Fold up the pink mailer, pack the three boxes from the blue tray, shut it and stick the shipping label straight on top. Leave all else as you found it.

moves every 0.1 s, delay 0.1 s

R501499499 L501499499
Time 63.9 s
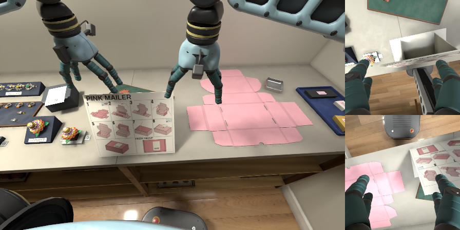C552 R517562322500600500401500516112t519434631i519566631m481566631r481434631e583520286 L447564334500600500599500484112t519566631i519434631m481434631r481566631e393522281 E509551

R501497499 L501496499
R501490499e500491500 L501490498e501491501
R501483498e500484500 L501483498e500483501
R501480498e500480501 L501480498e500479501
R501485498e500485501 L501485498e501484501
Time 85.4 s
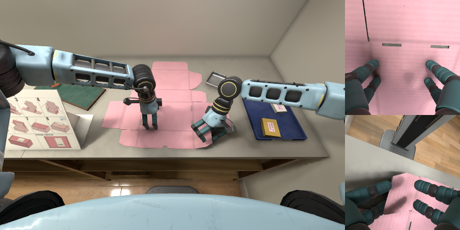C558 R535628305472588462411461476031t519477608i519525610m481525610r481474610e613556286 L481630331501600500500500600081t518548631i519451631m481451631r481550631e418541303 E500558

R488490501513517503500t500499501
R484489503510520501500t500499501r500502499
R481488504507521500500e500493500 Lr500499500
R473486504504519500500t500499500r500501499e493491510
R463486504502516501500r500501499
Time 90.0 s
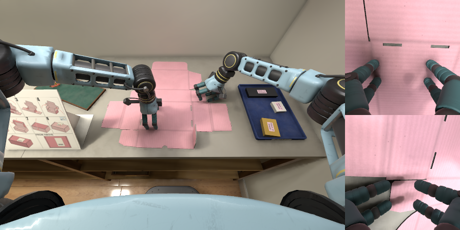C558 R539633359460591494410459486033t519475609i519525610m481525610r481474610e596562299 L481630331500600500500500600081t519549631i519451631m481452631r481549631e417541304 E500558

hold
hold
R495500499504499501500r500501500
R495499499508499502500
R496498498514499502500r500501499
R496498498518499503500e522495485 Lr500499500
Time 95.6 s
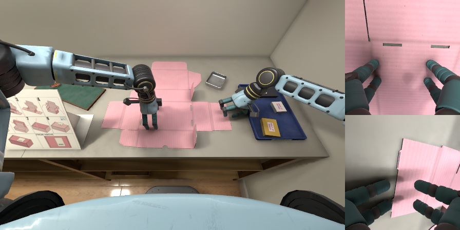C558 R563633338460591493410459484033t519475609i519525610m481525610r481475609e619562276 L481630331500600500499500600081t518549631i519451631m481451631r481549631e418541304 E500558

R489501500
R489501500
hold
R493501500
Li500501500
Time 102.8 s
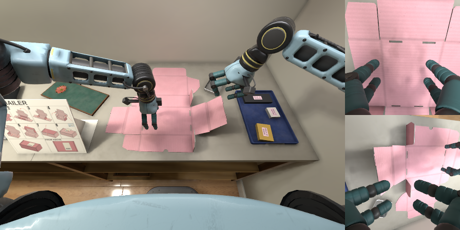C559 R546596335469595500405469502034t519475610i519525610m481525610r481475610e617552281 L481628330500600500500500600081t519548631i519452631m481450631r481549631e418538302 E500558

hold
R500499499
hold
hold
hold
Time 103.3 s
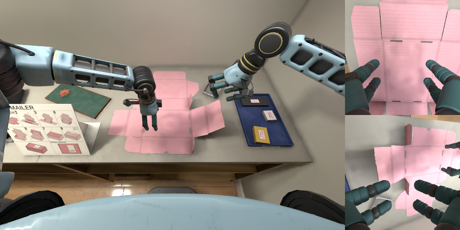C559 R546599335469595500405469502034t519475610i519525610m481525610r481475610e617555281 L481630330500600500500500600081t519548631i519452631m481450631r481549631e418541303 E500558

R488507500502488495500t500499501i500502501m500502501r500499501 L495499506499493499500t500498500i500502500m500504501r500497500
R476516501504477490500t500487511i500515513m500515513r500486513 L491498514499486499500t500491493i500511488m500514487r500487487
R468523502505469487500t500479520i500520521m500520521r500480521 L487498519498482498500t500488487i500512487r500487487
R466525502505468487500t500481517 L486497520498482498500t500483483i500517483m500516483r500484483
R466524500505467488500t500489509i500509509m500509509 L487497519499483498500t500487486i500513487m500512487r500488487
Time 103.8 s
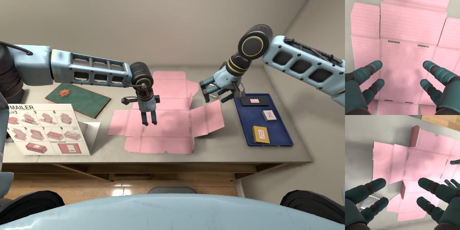C559 R538605336480598497406480474065t519458625i519540625m481540625r481460625e607557291 L478630335501600498483502599059t519537622i519463622m481463621r481537621e416542302 E500558

R467524499505466490500t500496503i500507503m500507503r500494503 L488497518499483498500t500491490i500510490m500510491r500491491
R470524498505465492500e467504522 L486498517498480497500t500497499i500506498m500507498r500494498
R473525499504464495500i500503501m500503501r500497501e471505517 L481500518496475495500t500499498i500501498m500502498r500498498
R475524499504463497500e473506514 L476501519494470493500t500496498i500505498m500505498r500495498
R476524500503463498500e476506511 L474502520493467492500t500491494i500512493m500512493r500488493
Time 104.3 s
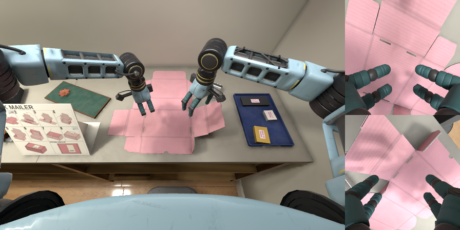C559 R525616336495600497432495427081t519451631i519549631m481549631r481452631e593559300 L471629344508600495452508588035t519526611i519475611m481475611r481525611e412544300 E500558

R477524499503462498500e475508510 L473502520492466491500t500499499i500501499m500501499r500498499
R478524499503462498500 L473503520492466491500t500503501i500496501m500496501r500504501
R478524499502463498500 L473503520493467491500i500493502m500493502
R479525500502467499500 L475504518493469492500
R483529499501478499500 L480506516494474493500r500502500
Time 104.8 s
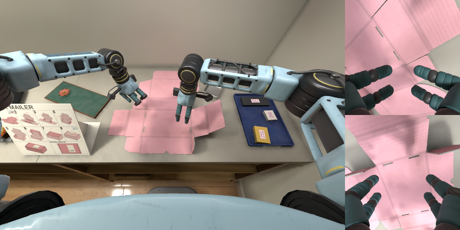C559 R514627336500600499485499401082t519451631i519549631m481549631r481451631e582563304 L459630353525596491417526550033t519524609i519476610m481476609r481524610e407549297 E500558

R487532499 L487509513494481493500
R490534499 L491511511495485493500
R491534499501500501500 L493512510495487494500
R494529499 L495513507497491496500
R496522499 L498515504498495497500
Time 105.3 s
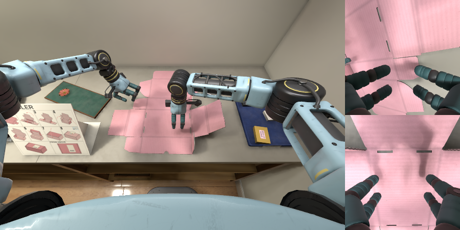C559 R509642336500600500499500400081t519451631i519549631m481549631r481451631e575570304 L454635359538592491411539522034t519525610i519475610m481475609r481525609e408556297 E500558

R499515499 L500516501
R500511498 L501517499
R501506499 L501517498
L501518499
R501505499r500501500 L502523500
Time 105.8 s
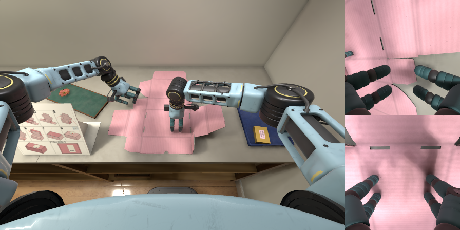C558 R508647337500600500499500400081t519451631i519549631m481549631r481451631e574572304 L453643360540591491411541519034t519525610i519475610m481475609r481525609e411561299 E500558

L503526500
L502520499
L502509499
L506502499
L511500499
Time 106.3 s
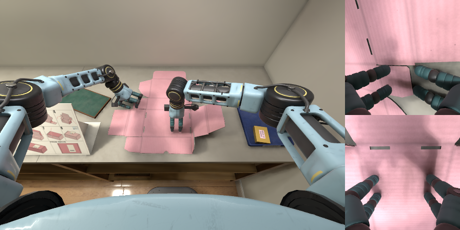C558 R508647337500600500499500400081t519451631i519549631m481549631r481451631e574572304 L454651361540591491411541519034t519525609i519475610m481475609r481525609e414565300 E500558

Rt500500501 L510500499
Rr500501501
hold
hold
Rr500502500
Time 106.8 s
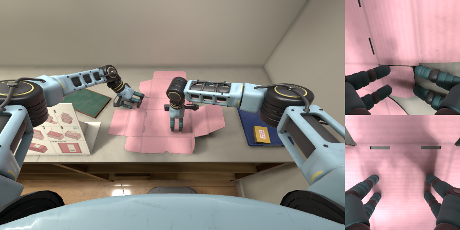C558 R508647337500600500499500400081t519451631i519549631m481549631r481451631e574572304 L456651361540591492410540518034t519525610i519475610m481475609r481525610e415565300 E500558

L504500499
L501501499
Ri500499500 L498502499
L501502499
L505501499r500500501
Rr500501500 L506500499500500500500t500501501
Rr500499500 Lt500501501
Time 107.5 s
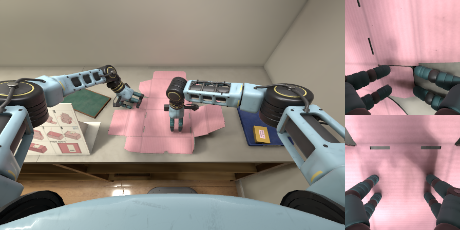C558 R508647337500600500499500400081t519451631i519549631m481549631r481452631e574572305 L456651361540591492410540518034t519525609i519475610m481475609r481525609e415565300 E500558

L505501499
Rt500500499
hold
R502505499i500499501m500499501 L505501499
R506505500 L509501500
R511505501 L514501501
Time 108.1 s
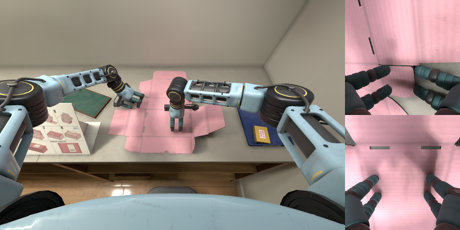C558 R508647337500600500499500400082t519451631i519549631m481549631r481452631e575572304 L457651361540592492410540518034t519525610i519475610m481475609r481525610e415565300 E500558

R515505502e509497499 L518502501
R516505502 L519502500
R516505502 L519502500
R515505502i500497500 L517501500
R512505501i500496500m500497500 L513501499
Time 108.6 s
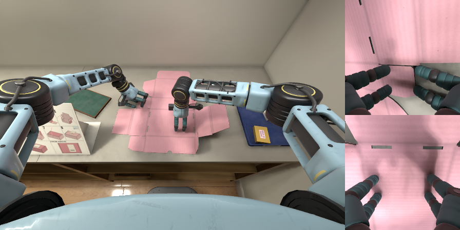C558 R513647338500600500499500400083t519451630i519551631m481550631r481452631e579571304 L462651362539592492410540518034t519525610i519475610m481475609r481525610e419566302 E500558

hold
Lr500499500
R503505500t500500501i500496501
Rm500496501r500499501
Ri500495501
R503509500 L504502499500502500500
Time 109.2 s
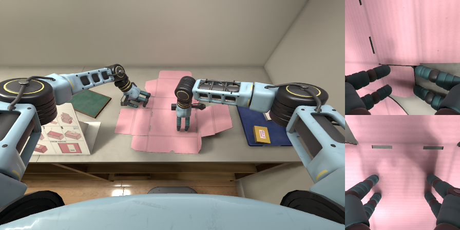C558 R515647338500600500499500400083t519451631i519550631m481550631r481451631e580570304 L464651362540592492410540518034t519525610i519475610m481475609r481525610e420566302 E500558

R503512500m500496500 L503502500r500498500
L503501500503502499500
Rt500501500m500495500 L503500500507501498500
Ri500495501 L503499499513501496500e476490492
L503498499517501495500
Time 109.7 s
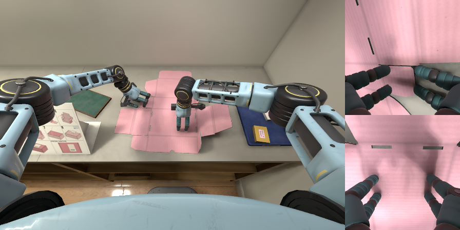C558 R515648339500600500499500400083t519451631i519550631m481549631r481451631e580571304 L464650363541591499411540523034t519524609i519475610m481475609r481526611e416564302 E500558

Ri500494501m500495501 L503497499520500495500r500497499
L504497499521499495500
L505497500521499495500r500496498
L505497500521498495500
Rt499502500r500501500 L506498501518494496500
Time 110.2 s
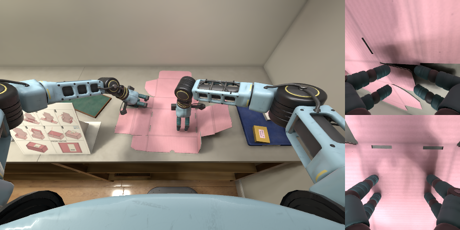C558 R515648339500600500499500400083t519451631i519550631m481549631r481451631e580571305 L464649363546584528413536534033t519524609i519475610m481475609r481526610e404560296 E500558

L506498502513490497500t500502501e499483502
Ri500493501 L506499501507486498500r500499500e505483506
Ri500493502 L508500500502485499500r500502500
Rt500502501 L509501501500483499500t500501501r500502501
R503512500i500492502m500494502 L509502503500480499500
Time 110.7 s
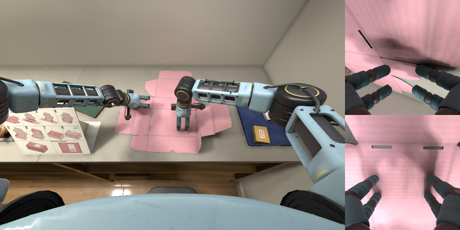C558 R515648339500600500499500400083t518451631i519550631m481550631r481451631e580571304 L466648364539579547408534521036t519527611i519475610m481475609r481524609e403557295 E500558

Rr500500501 L510502504501477498500t500499499e494543485
L512503505501477498500t500498498e497553481
L510503506499477497500t500497497e502558478
Ri500492501 L507503506497476496500t500496496e508557478
Rm500493501 L504503504497480496500t500495496e510544482
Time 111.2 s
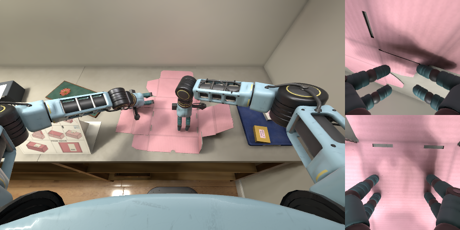C558 R516647339500600500499500400082t519452631i519549631m481549631r481451631e581571305 L466647367522580556406533489038t519528612i519475610m481475609r481525610e402577288 E500558

Ri500491501 Lt500495495
Rr500501501 Lt500494495
hold
Rr500502501 Lt500495495
hold
